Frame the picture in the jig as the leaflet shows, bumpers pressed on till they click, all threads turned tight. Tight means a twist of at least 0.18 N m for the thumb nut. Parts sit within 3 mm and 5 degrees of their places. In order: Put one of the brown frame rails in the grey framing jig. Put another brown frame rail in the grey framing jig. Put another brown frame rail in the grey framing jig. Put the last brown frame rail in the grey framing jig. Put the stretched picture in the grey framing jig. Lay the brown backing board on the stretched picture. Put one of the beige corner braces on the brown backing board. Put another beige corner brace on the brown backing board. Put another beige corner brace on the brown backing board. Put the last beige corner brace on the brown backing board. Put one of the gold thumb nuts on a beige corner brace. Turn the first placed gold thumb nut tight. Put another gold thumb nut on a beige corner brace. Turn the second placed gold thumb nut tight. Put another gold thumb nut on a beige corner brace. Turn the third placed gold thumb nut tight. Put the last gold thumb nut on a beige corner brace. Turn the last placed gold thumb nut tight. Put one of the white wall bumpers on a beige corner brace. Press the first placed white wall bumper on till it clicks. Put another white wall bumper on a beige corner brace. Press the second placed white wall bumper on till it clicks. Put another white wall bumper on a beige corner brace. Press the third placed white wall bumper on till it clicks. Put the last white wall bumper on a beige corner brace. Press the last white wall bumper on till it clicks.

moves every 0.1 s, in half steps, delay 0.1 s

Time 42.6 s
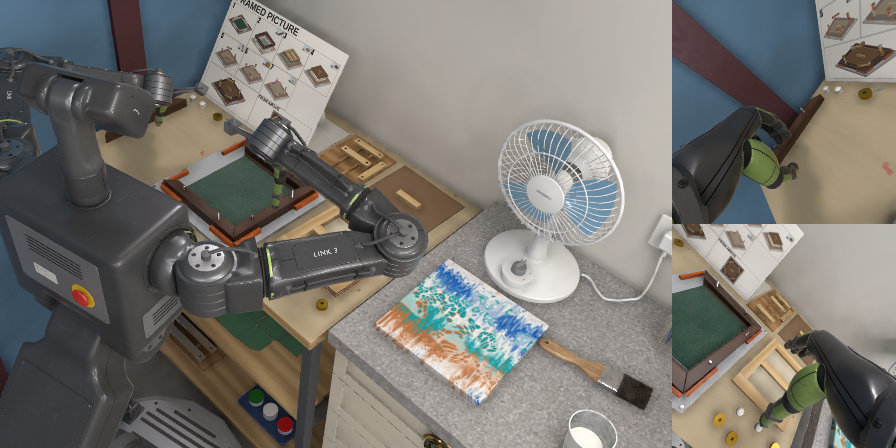C544 R502747527500600499552501585096t515488623i521606624m504606625r487607622l472604602e548713458 L414769617487597520534523409037t515479624i524427625m506427626r490460566l479461560e353717570

L446526597513448500500
L454532581512456502500
L468536559509468502500
L483534535506482502500
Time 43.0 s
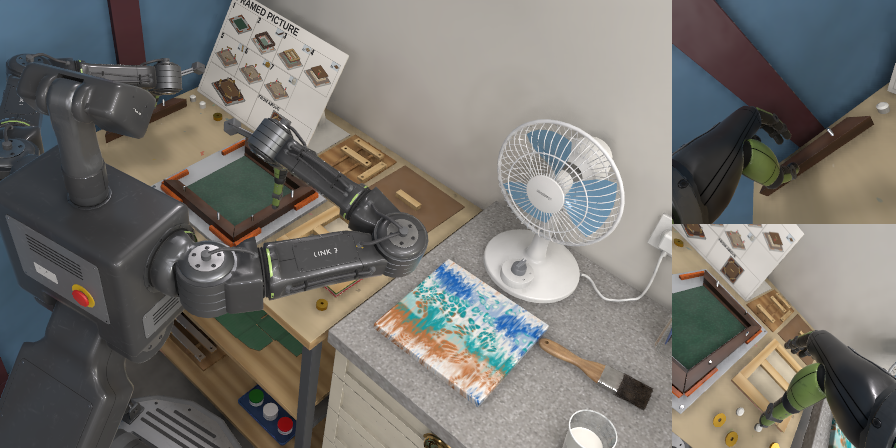C544 R502747527500600499552501585096t515488623i521606624m504606625r487607622l472604602e548713459 L403776636479596521564530429037t515479624i524427625m506427626r490460566l479461560e361721572

L493528512504492501500
L499518502
hold
hold
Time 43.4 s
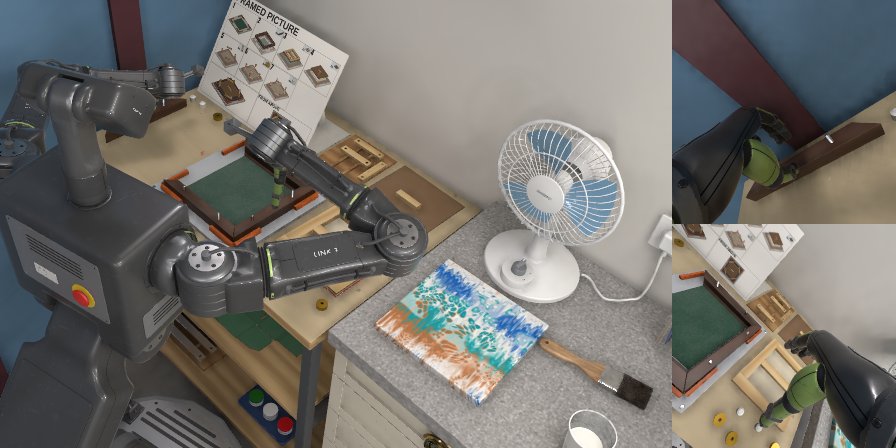C544 R502747527500600499552501585096t515488623i521606624m504606625r487607622l472604602e548713459 L401781640478595522568531434037t515479624i524427625m506427626r490460566l479461560e365725572

hold
hold
L501508498
L501518498498500499500e512506502
L501530498e510508500
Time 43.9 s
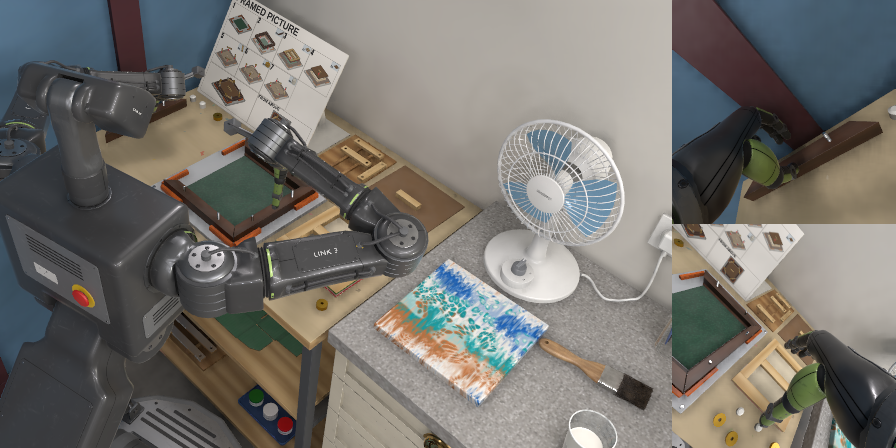C544 R502746527500600499552501585096t515488623i521606624m504606625r487607622l472604602e548713458 L402784640478595521568531433037t515479624i524427625m506427626r490460566l479461560e366726572

L501534498
L500530497
L500516497t500496500i500505500m500506500
L500510497
